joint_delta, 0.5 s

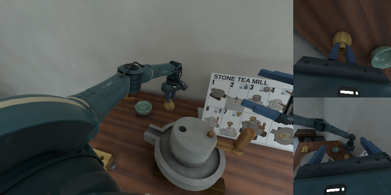R joints 81 38 -81 91 -11 36 -108, 506 29 350, 2 100 0, 92 -2 39, 110. L joints 81 27 -95 31 -86 77 -110, 627 353 60, 1 -1 -100, -91 41 -1, 23. Torso joints 400. Base. Head 42 38. Camera 93 58 540, 58 53 -62, 68 -74 0

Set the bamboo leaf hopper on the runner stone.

R501500500500499500501490 L518521501543499515521492
